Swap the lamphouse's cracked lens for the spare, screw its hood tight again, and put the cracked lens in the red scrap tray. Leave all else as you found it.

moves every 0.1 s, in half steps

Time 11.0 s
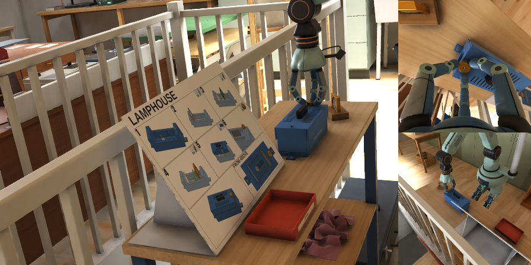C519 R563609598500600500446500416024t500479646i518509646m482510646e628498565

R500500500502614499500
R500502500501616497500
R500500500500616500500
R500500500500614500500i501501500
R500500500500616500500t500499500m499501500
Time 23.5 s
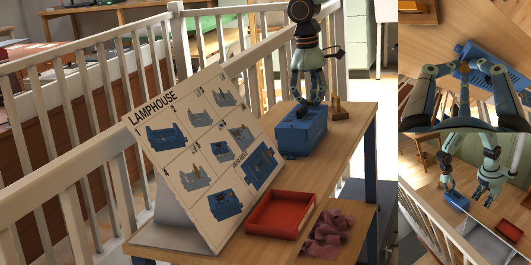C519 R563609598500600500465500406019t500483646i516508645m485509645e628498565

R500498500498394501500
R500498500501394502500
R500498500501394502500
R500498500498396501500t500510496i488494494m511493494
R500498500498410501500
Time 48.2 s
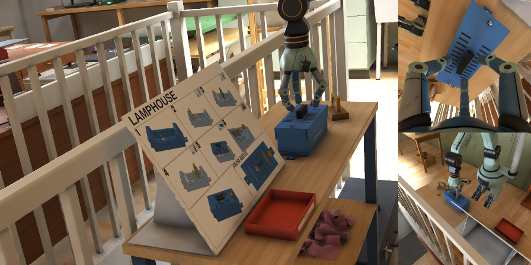C519 R553605578500600500411500545055t500464646i531518647m469518646e626498557

R501522502
R500518500
R500510500
hold
hold
hold
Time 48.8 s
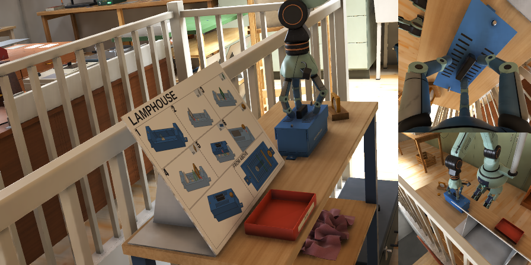C519 R553609578500600500411500545055t500464646i531518647m469518646e624499558

Rt500505503i495497501m505498502
Rt500508501m505498501
Rt500516496i494497501m505497501
Rt500518493i493496499m507496499
Rt500516493i493496499m507496499
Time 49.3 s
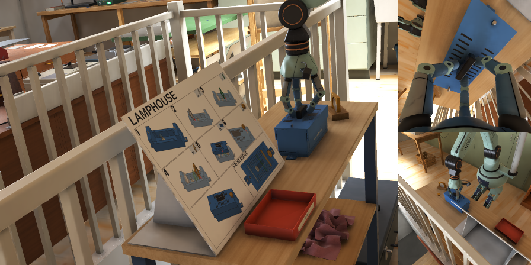C519 R553609578500600500411500545033t500482643i524514647m475514647e624499558

Rt500513495i493496498m506496499
Rt500511496i492495498
Rt500510497i493494498m505496499
Rt500510497i493493498m506494499
Rt500511496i494491497m506493498
Rt500511495i495489496m506491497
Ri497489496m506489496
Rm505488496
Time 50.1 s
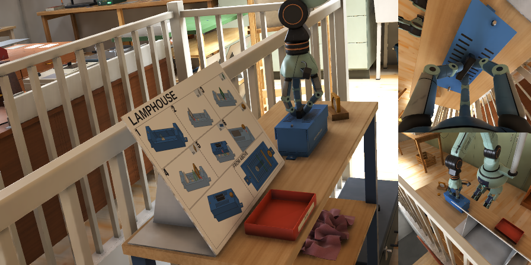C519 R554609578500600500411500545023t500489643i519513647m480513648e624499558

R500490500
R500478500
R500468500
R497460499
R489444504
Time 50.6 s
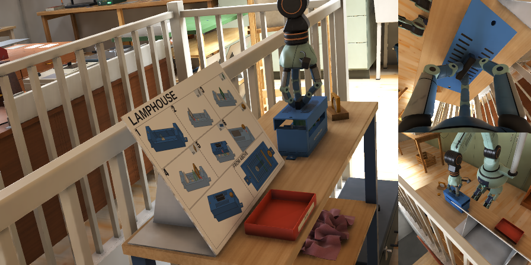C519 R553602578500600500411500545024t500488643i520513647m479513647e627497557

R476438514
R449454528
R424480540
R411496545
R414506543
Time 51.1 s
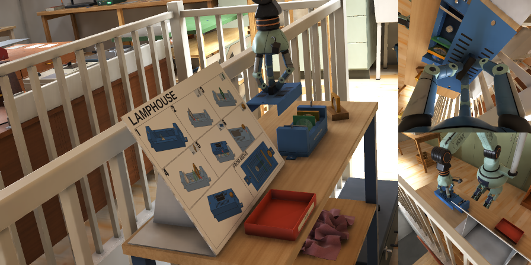C519 R535593588501600500411501546023t500488643i519513647m480513647e617505561

R431528536
R448550527
R472566516
R491572505
R500570500
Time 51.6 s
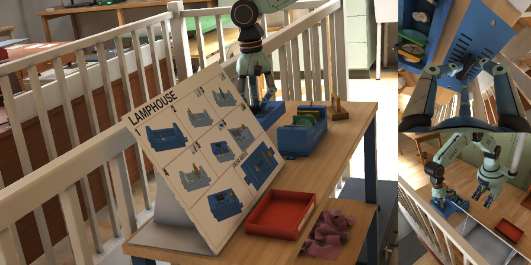C519 R526609592501600500411500546023t500488643i519513647m480513647e605520566

R500564500
R500548500
R500530500
R500520500
R502516499
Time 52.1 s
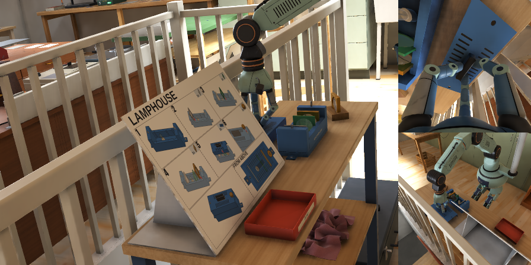C519 R526619592500600500411500545023t500488643i519513647m480513647e603523567

R502508499
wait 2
R500502500t500506497i500499500m500499500
Rt500501500i499500500m501500500
Rt500498500i502501500m498501500
Rt500495501i504501500m496501500
Rt500487501i509503499m492503499
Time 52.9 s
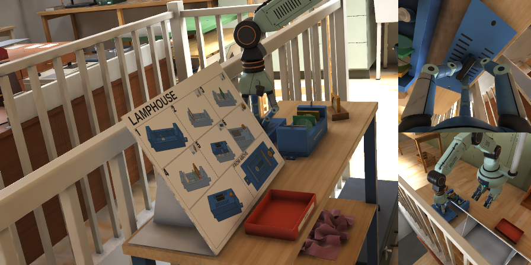C519 R526620592500600500411500545030t500485644i522515647m477515648e602524567

Rt500484502i509502499m492502499
Rt500488502i504500500m497500499
Ri500499500
R500492500m502499500
R500478500
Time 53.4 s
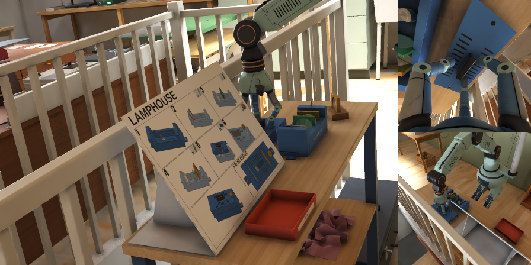C519 R526619592500600500411500545045t500471646i527516647m473516647e603523567

R500466500500502500500i499499500m501499500
R500458500500508500500
R504450500500520500500
R511438499499538498500
R522444499499552498500
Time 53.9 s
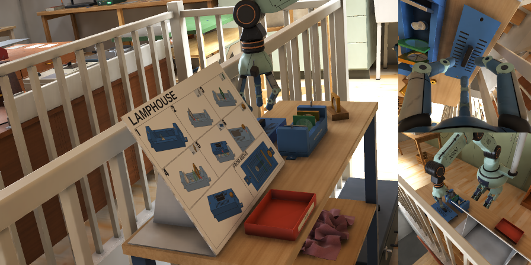C519 R528605592500600500423500563044t500471646i526515646m474515647e606518566

R536466498500558500500
R546486497500560500500
R550494495500560500500
R551498497499560498500
R551500497499560498500
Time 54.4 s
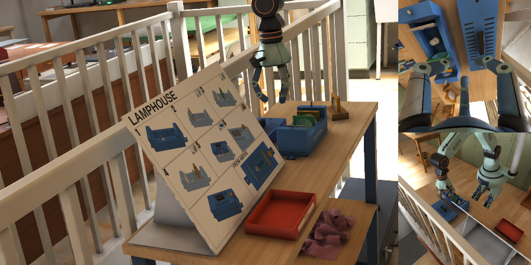C519 R540602592500600500469500595044t500471646i526515646m474515647e616507564

R552500498501562497500
R553500496502562499500
R551500497500560500500
R553500496499562498500
R548506496499556498500
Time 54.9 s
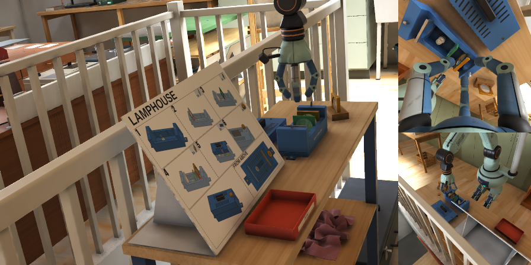C519 R555602591500600500527500596044t500471646i526515646m474515647e625499562

R540516498502548499500
R527524499502532499500
R513530499499516498500
R503524501
hold
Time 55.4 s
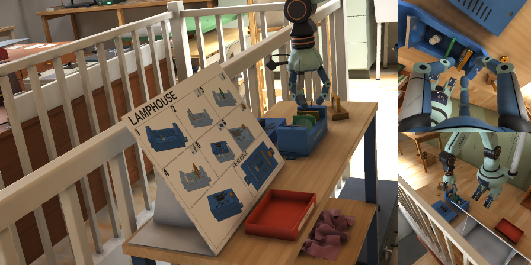C519 R560608591500600500545500589044t500471646i526515646m474515647e627498562

hold
hold
hold
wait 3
R500504500t500504500i496498500m504498500
R500508500
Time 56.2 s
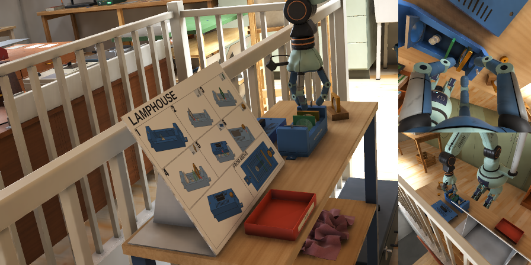C519 R560609591500600500545500589040t500472646i524514647m475514647e627498562

R500508500i496498500m504498500
R500508500t500504500i496498500m504498500
R500512500t500502500i496498499m504498499
R500518500t500502500i498499500m503499500
R500520500t500503499i495497498m506497498
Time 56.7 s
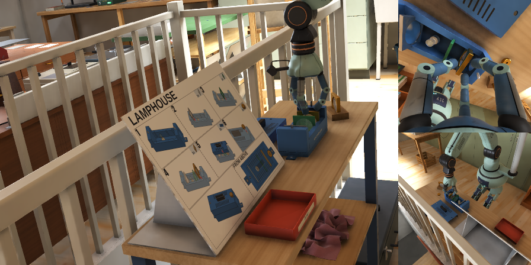C519 R560612591500600500545500589030t500477646i520511646m481512646e625499563

R500518500t500499500i501500500m499500500
R500510500t500504499i494497498m505496498
R500504500t500498501i502501501m498501501
Rt500504499i495497498m505497498
Rt500499501i503502501m497502501
